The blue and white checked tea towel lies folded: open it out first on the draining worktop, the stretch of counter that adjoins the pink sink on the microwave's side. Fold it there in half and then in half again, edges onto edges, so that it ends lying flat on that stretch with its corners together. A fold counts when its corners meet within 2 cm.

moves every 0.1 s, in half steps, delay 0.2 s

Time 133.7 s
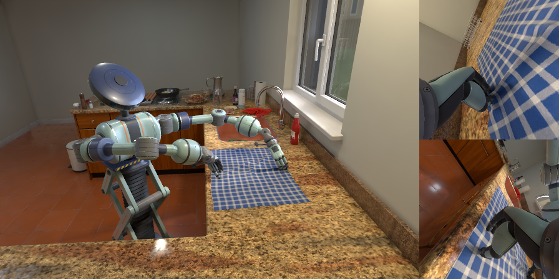C523 R506689572542591503499497600043t515517625i521574625m504576626r488577622e429612500 L599690580542590495496507600000t517454620i520441624m505443623r487443622e508631646

Lt502481491i499516494m500506498r500502500
hold
R499496505t500498500i500505501m500502500r500502500 L496500500m500506497
R499486510503500501500t500495500i500509500m500505500r500505500e501530490 L498488501t502480490i500518493m500507497r500501500
R498478517504500500500t500492500i500511500m500508500r500508500e502538487 L498474501
R498482524504500500500t500494500i500506500e504538495 L496466500t501484493i500516495m500506498r500501500
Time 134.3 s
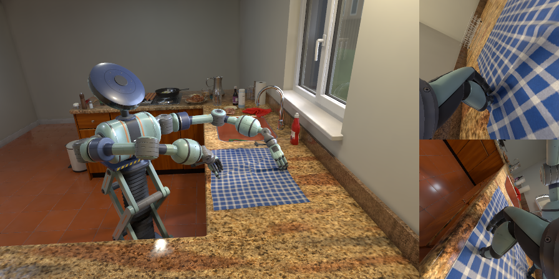C523 R506689572542591503499497600046t515516625i521577626m504577626r488578622e429612500 L599689580542591496496507600000t517454621i520441625m504445624r487446622e508630646

R495490531i500502500e507536505 L494466501t500491497i498511497m501503499r500502500
R494496526502500499500e505536501 L495464503t499495498i498509497
R497500518e503536498 L495464503t499494498
R498502508e501536495 L494464501t500494498i499510497
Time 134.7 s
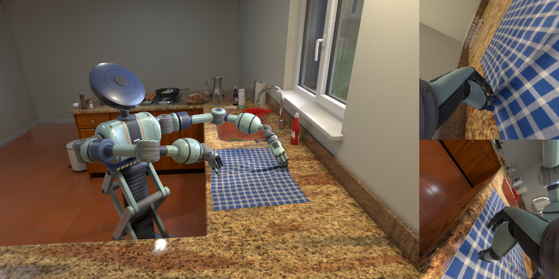C523 R506686577542591505499494600060t515510625i521585626m504584626r488585622e430615500 L599683580542590496496506600000t517454621i521441626m504445625r487447622e508628647

R498504504 L494464501
R497502502 L494464501
Re500534491 L494468501
R497500502 Li500510496
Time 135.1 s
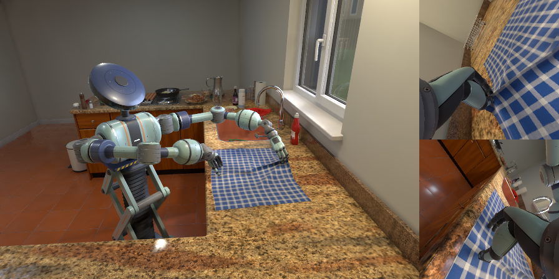C523 R506687578542591506499494600060t515510625i521584626m504584626r488585622e430618500 L599675580542590496496506600000t517454622i521441626m505445625r487448622e507626648

L495494503r500501500
hold
L497498502
hold
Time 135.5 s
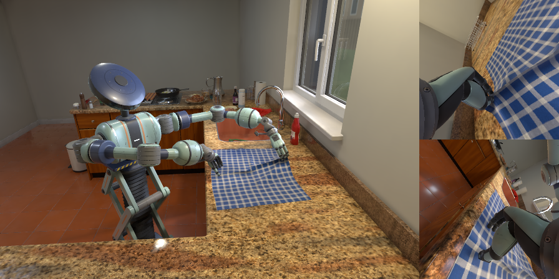C523 R506687578542590506499494600060t515510625i521584626m504584626r488585622e430620500 L598672580542591496496506600000t517454622i521441626m505445625r487449622e507625648

hold
R499502505t500503500i500499500m500497500r500498500 L496484500
R500504504t500505500i500496500m500495500r500495500 L494472501
R500504504m500495500e500540496 L492460502
R501502502i500496500m500496500r500496500e502546496 L492452502
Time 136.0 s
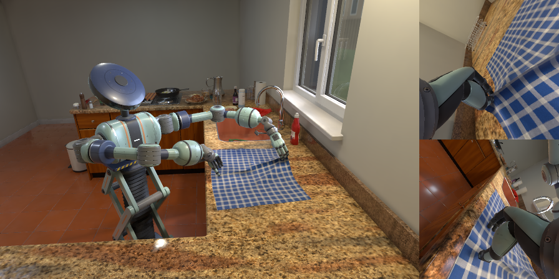C523 R507688579542590506499494600058t515511625i521584626m504583626r488584622e430620500 L598670580542590496496506600000t517454622i521441626m505445625r487449622e507625648

Rt500502500i500499500m500499500e499540494 L491446500
R498498501t501510499i500495499m500497499 L488444500
R498498504t500500499i500499500m500499500 L489446501
Rt500499500i500499500e498534497 L492450502
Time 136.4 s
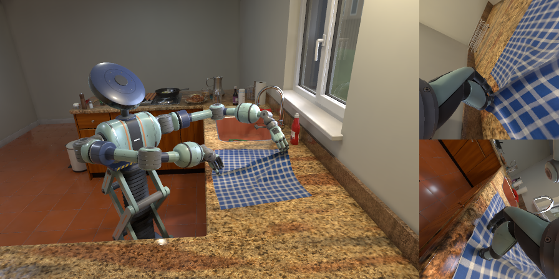C523 R507689578542590506499494600050t515515625i521580626m504579626r488579622e431624499 L597660580543590496496506600000t517454622i521441626m505445625r487449622e507622649

R499498503m500501500 L494470501
R498500501
hold
hold
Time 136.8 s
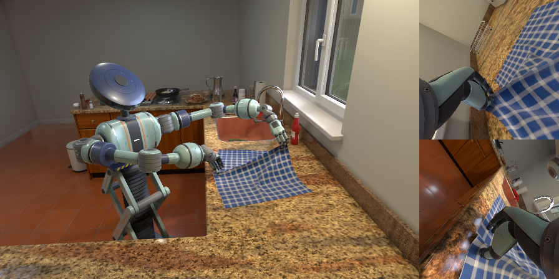C523 R508689579542590506499494600048t515515624i521579626m504578625r488579622e430626499 L596652580542590496496506600000t517454622i521441626m505445625r487449622e507619649

L495498503
hold
hold
hold
R499500503496500500500 L496496500
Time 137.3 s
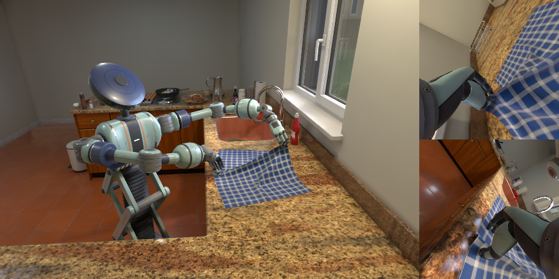C523 R508689579542590506499494600048t515515625i521579626m504578625r488579622e431626499 L596652580542590496496506600000t517454622i521441626m505445625r487449622e506619649

R502502503493500499500e504522511 L495494499
R500502504493500499500e502528508 L492490498
Rt500502500i500498500m500498500r500498500e503528505 L492488498
R497504499496500500500t500505500i500498500m500499500r500495500 L490484494
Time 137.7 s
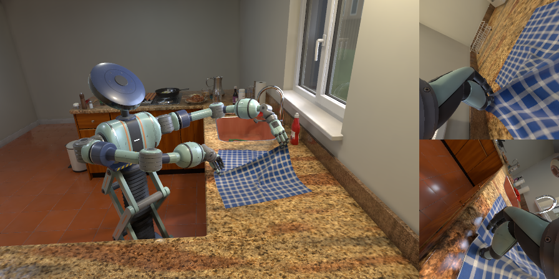C523 R508689579542591503499497600048t515515625i521578626m504578625r488579622e431626501 L596652580542590496496506600000t517454622i521441626m505445625r487449622e507619649

R498504497t501512498i500494499m500497499r500494500e500532500 L488480491498500501500
R499504494t501522496i500487498m500494499r500494500e499538498 L488478491e512490468
R501504493t502530491i500480496m500490498e499536498 L487476489
R501504490t502526491i500480496m500490498r500496500e500530500 L488472486
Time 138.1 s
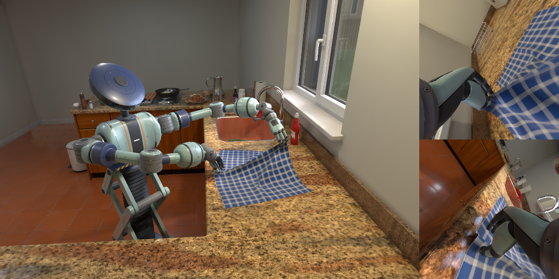C523 R508689579542591502499498600043t515520624i521578625m504577625r488575622e431628501 L595649578542590496496507600000t517454622i521441626m505445625r487449622e506619649

R501502493t502517494i500487497m500491499r500494500e497534499 L487480489
R500500496t500502501i500495500r500493500 L487476489
R500498496t499495504i500498501r500493500 L487474489
Rt499490505i500501501m500499501r500494500e498530501 L488478491
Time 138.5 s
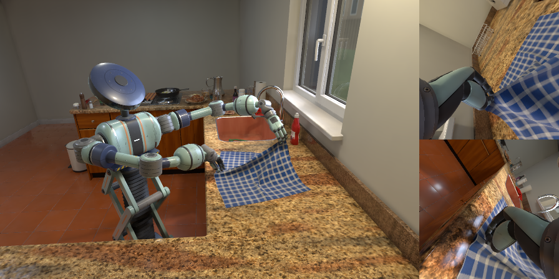C523 R509689577542591502499499600000t517549616i520559622m504566623r488570622e431632500 L593644575542591496496507600000t517454622i521441626m505445625r487449622e506616648

R500500496i500501501r500495500 L489482493
R499502498500500500500t499492503i500503501m500501501r500499500 L491488496
R499500498t499490503i501505502m500502501r500503500 L494490497
Rt499488502i501507502m500503501r500506500
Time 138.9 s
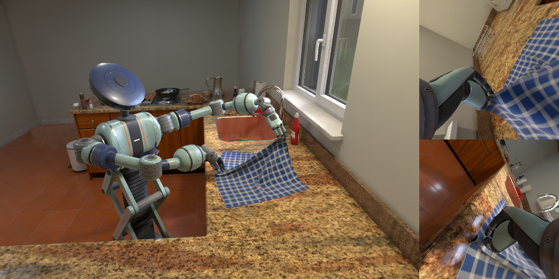C523 R510689576542591502499499600005t516541621i520559623m504563624r488562622e430635500 L591640573542591496496507600000t517454622i521441626m505445625r487449622e506615648

R498502501t499489502i501507502 L497498502
Rt500492501i500508502
Rt500497500i500509502
Ri500510502
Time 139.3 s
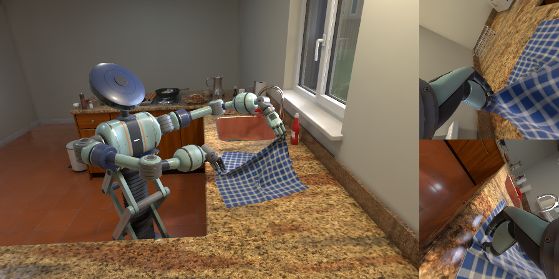C523 R510689576542591502499498600020t515528624i521561624m504566625r488566622e430635499 L590638572542591496496507600000t517454622i521441626m505445625r487449622e507614647

Rt500501500i501510502
Ri501511502
Ri501507502r500499500 L498500504
Rt501504499i500501501m500499500r500495500
Rt501509498i500497500m500498499r500494500
hold
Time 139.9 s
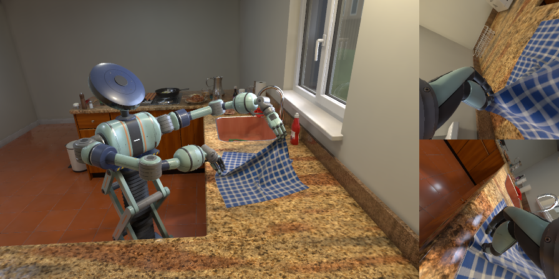C523 R510689575542591502499498600023t515527624i521564624m504566625r488566622e430635499 L590639572542591496496507600000t517454622i521441626m505445625r487449622e506614648

Rt500504499i500499500m500498500
Rt500499501r500498500
Rt499496501i500501501 L497498502
R497496499500500500500t499490502i501509502m500506501r500509500
R496484498t499488501i501514501m500509500r500512500
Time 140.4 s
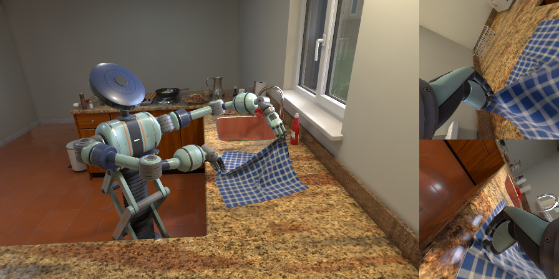C523 R510689576542591502499498600013t516535623i520562624m504564625r488561622e430635499 L590639573542591496496507600000t517454622i521441626m505445625r487449622e506615648

R498476497504500500500t500486501i501519500m500512500
R499480489506500499500t500490500i500509499m500509500r500510500
R501494486506500499500i500503500
R500506488504500500500i500498500
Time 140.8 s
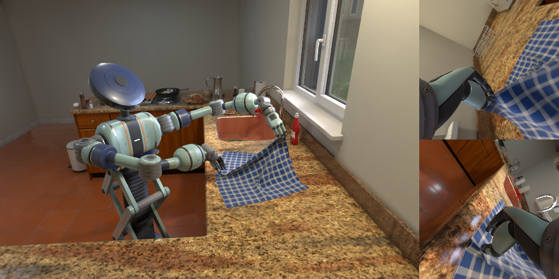C523 R510686575542591503499497600035t515523624i521575625m504572625r488571622e430634498 L590639573542591496496507600000t517454622i521441626m505445625r487449622e506615648

R499514494504500500500
R497518499
R496516500
hold
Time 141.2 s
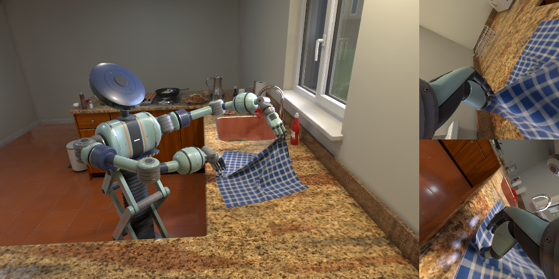C523 R511687573542590507499492600045t515517624i521577625m504577625r488577622e429637496 L590639573542591496496507600000t517454622i521441626m505445625r487449622e506615648

hold
Rt503499501
Rt504499501
hold
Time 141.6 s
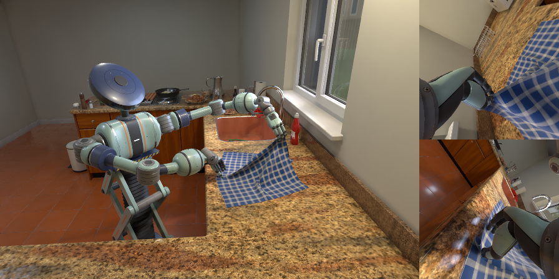C523 R511689572543590507499492600044t512518624i521577625m504577625r488577622e428638496 L590638573542591496496507600000t517454622i521441626m505445625r487449622e506615648

R498504501t505498501
R498500501498502501500t505494500i500503500m500503500r500504500
R499492498498508501500t505489500i500507500m500507500r500507500
R500490496498510501500t505488500m500507500r500507500
R501492493t503490500
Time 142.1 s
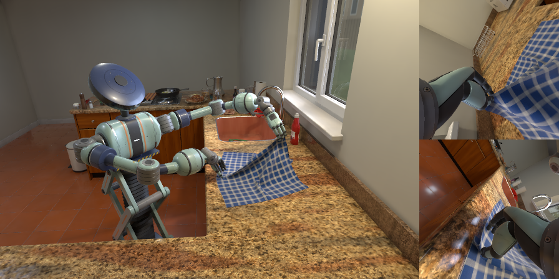C523 R511689572543590506500493600045t514517624i521577625m504577625r488578622e429638496 L590639573542591496496507600000t517454622i521441626m505445625r487449622e506615648

R499498494t500496500
R498510497502500499500t497502500
R498512501
Rt498505500
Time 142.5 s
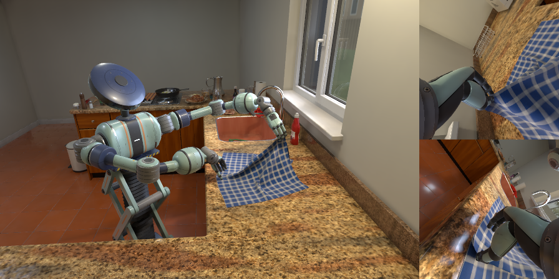C523 R512688571542591504504494600064t519505624i521584625m504584625r488584622e428636495 L590639573542591496496507600000t517454622i521441626m505445625r487449622e506615648

R498506501
Rt500505500
Rt501505500
hold
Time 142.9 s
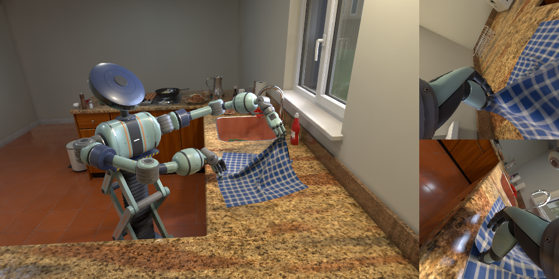C523 R511689570543590504504493600062t514507624i521584625m504584625r488584622e428636495 L590638573542590496496507600000t517454622i521441626m505445625r487449622e506615648

hold
Rt503504501
hold
Rt504503501
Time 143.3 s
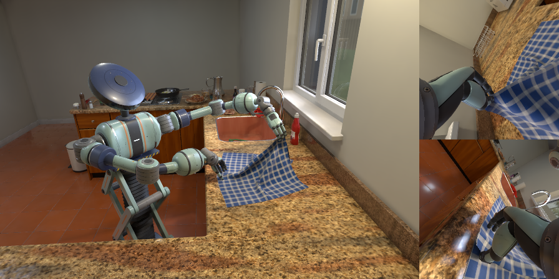C523 R512689570543590504504494600060t513509624i521584625m504584625r488584622e428637495 L590639573542591496496507600000t517454622i521441626m505445625r487449622e506615648

hold
Rt505501500
Rt504502500i500499500m500499500r500499500
R498504504503500501500t503502500i500498500r500496500
R497502506t502507500i499495500m500498500r500494500
R496502509t503516499i499491500m500495500
